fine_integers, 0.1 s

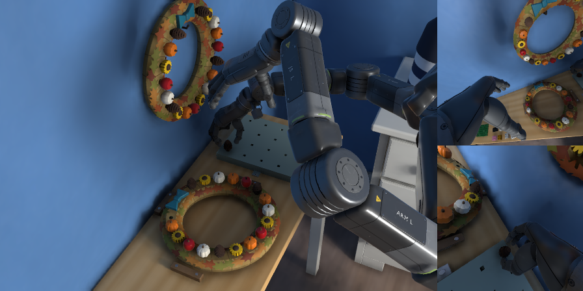R 624 -342 67, 0 0 -100, 97 26 0, 37, tips 15 21 124, 24 72 126, 6 73 125, -10 40 66, -21 39 60. L 500 -13 481, 0 0 -100, -100 0 0, 96, tips 15 12 123, 21 -106 124, 4 -106 125, -13 -107 122, -28 -104 102. Base. Camera 315 853 1139, 21 -72 -66, -97 -23 -5
62434,-34176,6675,19090,24945,-15,3719,1500,2055,12413,2377,7239,12560,579,7309,12526,-979,4008,6583,-2150,3918,5966,50030,-1310,48139,22220,-22205,-47,9600,1508,1198,12309,2108,-10569,12422,400,-10623,12529,-1253,-10686,12156,-2815,-10440,10220,0,0,0

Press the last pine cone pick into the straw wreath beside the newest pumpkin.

62442,-34218,5512,19079,24935,-10,2954,1500,2455,12413,2377,6639,12560,679,6809,12526,-985,4008,6591,-2098,3947,5965,50034,-1315,48133,22220,-22206,-39,9600,1507,1198,12309,2108,-10569,12422,399,-10623,12529,-1253,-10686,12156,-2815,-10440,10220,-1,-14,2
